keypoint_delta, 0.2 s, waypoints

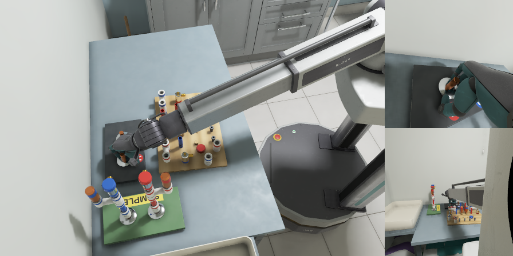R -250 964 499, -8 99 -14, -88 -1 48, 19, tips 16 21 106, 17 77 105, 7 33 71, -8 29 64, -17 31 58. Base. Camera 1803, -1 84 55, 100 2 0

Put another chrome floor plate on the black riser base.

R500500500487500507513500493t500504499i500496499m500500500r499500499l501500500
